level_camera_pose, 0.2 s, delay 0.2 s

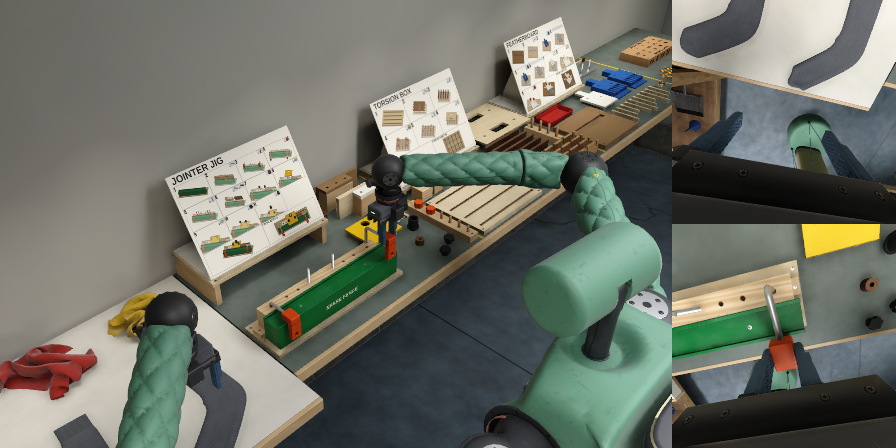R 110 1104 1502, 0 100 0, 72 0 70, 29. L -301 991 847, 0 100 0, 72 0 70, 110. Base. Camera 1264, -2 58 82, 100 3 0
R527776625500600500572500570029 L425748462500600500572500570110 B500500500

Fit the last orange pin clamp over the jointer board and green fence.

R528780625500600500572500569015
